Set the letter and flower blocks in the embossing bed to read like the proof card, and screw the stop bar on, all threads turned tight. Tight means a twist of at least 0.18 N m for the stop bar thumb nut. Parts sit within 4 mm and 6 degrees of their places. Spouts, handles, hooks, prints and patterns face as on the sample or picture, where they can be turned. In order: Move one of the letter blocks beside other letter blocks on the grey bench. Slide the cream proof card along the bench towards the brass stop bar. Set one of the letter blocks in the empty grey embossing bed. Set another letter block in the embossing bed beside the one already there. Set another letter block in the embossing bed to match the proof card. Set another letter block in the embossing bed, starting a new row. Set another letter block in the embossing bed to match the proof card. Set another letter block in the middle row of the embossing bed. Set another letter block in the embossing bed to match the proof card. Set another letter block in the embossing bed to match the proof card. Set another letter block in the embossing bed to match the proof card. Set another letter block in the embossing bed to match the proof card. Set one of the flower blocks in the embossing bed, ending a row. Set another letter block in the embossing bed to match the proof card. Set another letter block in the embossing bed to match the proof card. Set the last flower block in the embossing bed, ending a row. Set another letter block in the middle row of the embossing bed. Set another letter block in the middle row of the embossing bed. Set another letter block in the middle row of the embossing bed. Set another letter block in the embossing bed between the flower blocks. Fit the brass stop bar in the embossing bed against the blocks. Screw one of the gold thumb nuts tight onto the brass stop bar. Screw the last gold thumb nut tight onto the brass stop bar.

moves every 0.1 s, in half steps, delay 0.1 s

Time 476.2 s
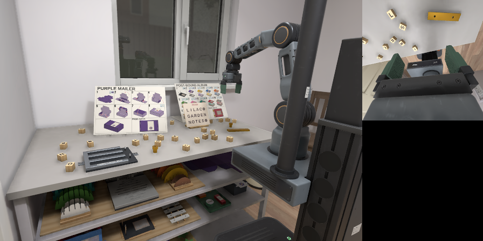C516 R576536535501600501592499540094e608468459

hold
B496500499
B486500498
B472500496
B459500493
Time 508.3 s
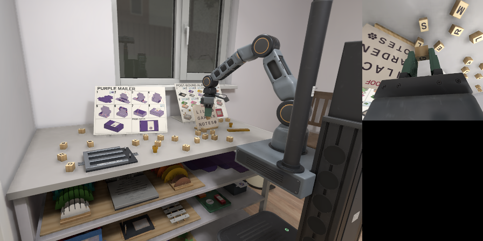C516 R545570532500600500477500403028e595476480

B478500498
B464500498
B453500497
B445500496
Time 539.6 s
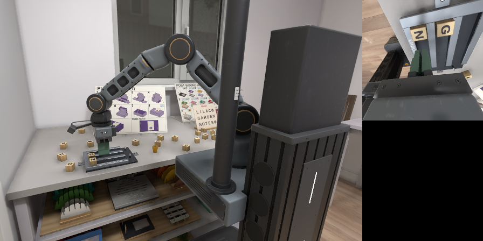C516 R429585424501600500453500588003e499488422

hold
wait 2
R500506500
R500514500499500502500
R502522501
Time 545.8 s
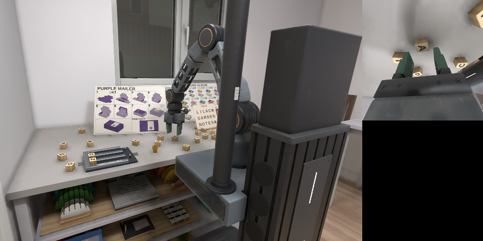C516 R495586494500600500589500455047e531475449

R484482483500482500460
R473490469500468500460
R458496453500452500461
R446496441500440500500
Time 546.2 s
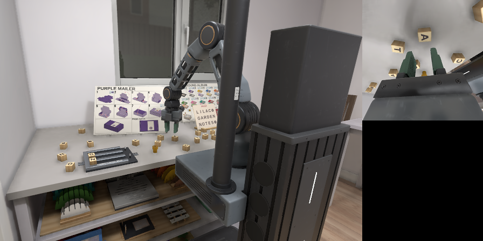C516 R491583489500600500596500470031e532473446

R436498431499430502500
R431498427499424502500
R426498422499420502500
R426496422500420500500
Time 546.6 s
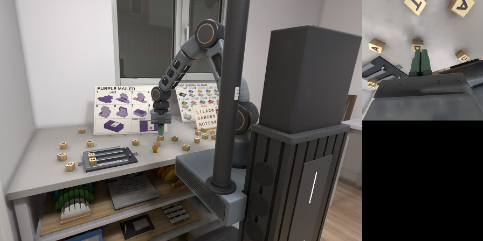C516 R477582475500600500598500522001e527473440

R428498423500422500500
R426498422499420502500
R428498423497420501500
R428496423497420501500
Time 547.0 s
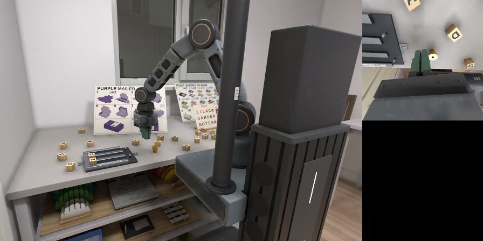C516 R462582458500600500569500572001e521475435

R428496423499420502500
R428498423499420502500
R428498423500420500500
R428498423500422500500
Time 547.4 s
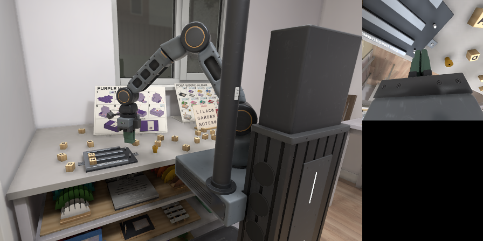C516 R449581444500600500526500597001e513478430

R433500428499426502500
R440502436499434502500
R452508448499446502500
R464512460500460500500
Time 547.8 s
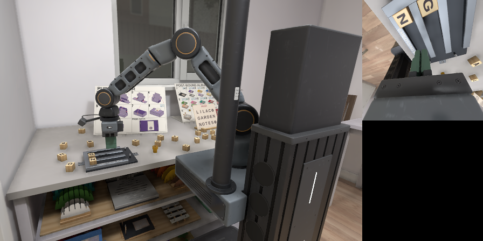C516 R433581428500600500467500595001e504484424

R477516478498476499500
R489516490499488502500
R499514497499496502500
R500508500
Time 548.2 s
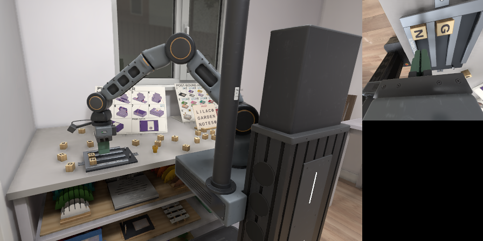C516 R429584424500600500453500588001e500488422

R500504500
hold
hold
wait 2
R502508501
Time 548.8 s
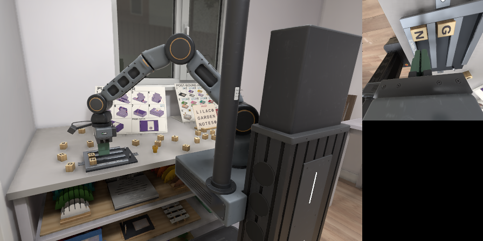C516 R429585423500600500453500588001e499488422

R502516501
R501522503500502500500
R499524502
R500524500
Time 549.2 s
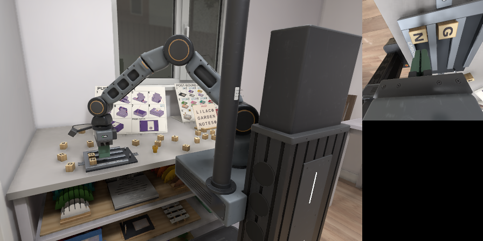C516 R429588424500600500453500588001e498489422

R500520500
R500514500
R500508500
R496504498
